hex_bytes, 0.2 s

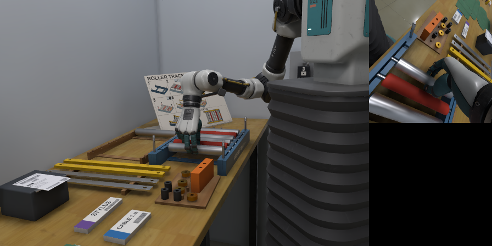R 26 328 1050, 11 96 27, -35 29 -89, 27, tips 15 26 124, 23 68 126, 6 68 126, -10 43 56, -22 42 51. Base. Camera 380, -1 22 97, 100 4 0

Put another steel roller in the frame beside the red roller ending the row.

800800800800800800A927FD7BD80580183A7F8803838804800800800800800800800800800
